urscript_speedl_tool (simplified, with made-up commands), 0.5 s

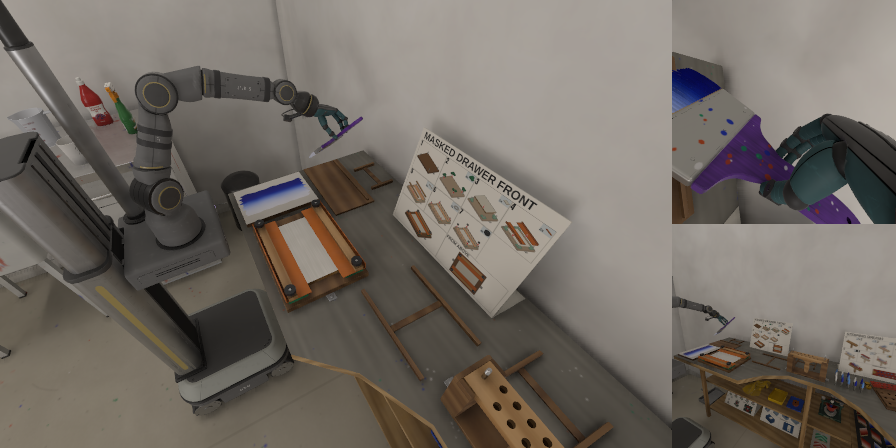R -15 485 897, 47 83 -30, 65 -11 75, 27, tips 13 20 104, 18 59 105, 4 60 105. Base. Camera 703, -4 71 71, 100 5 0

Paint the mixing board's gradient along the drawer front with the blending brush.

speedl(in_tool([0.001, 0.002, 0.001, 0.00, 0.00, 0.00]), a=5)
rq_move(217)
set_thumb([-0.001, 0.004, -0.002])
set_index([0.000, -0.002, -0.002])
set_middle([0.000, 0.000, 0.000])
set_base([-0.062, -0.053, -0.001])
